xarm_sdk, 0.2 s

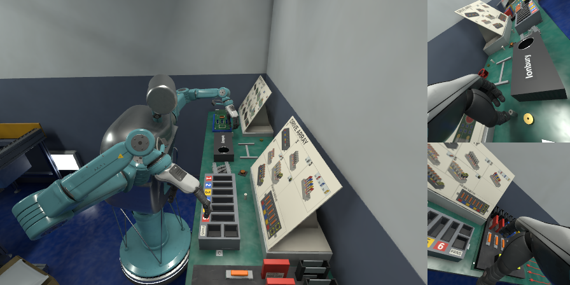R 339 -419 241, 0 0 -100, 94 -35 0, 96, tips 15 -12 123, 21 106 124, 4 106 125. L 493 400 72, 0 0 -100, -61 79 0, 22, tips 15 -28 125, 24 -65 125, 7 -65 125. Base. Camera 440 -841 701, -5 86 -52, 100 4 -3
right.set_servo_cartesian([339.1, -419.4, 240.7, 179.9, 0.0, 69.6])
right.set_gripper_position(850)
right.move_thumb(15.0, -12.0, 123.1)
right.move_index(21.2, 105.7, 124.2)
right.move_middle(4.0, 106.3, 125.3)
left.set_servo_cartesian([492.7, 400.0, 72.4, 180.0, 0.0, -142.2])
left.set_gripper_position(191)
left.move_thumb(15.3, -28.4, 124.9)
left.move_index(23.8, -64.9, 124.9)
left.move_middle(6.6, -65.1, 124.8)
base.move(0.0, 0.0, 0.0)

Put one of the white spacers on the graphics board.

right.move_index(21.2, 105.6, 124.3)
left.set_servo_cartesian([493.6, 399.5, 68.4, 180.0, 0.0, -142.2])
left.set_gripper_position(198)
left.move_thumb(15.4, -28.5, 125.0)
left.move_index(23.8, -65.1, 124.9)
left.move_middle(6.6, -65.3, 124.8)
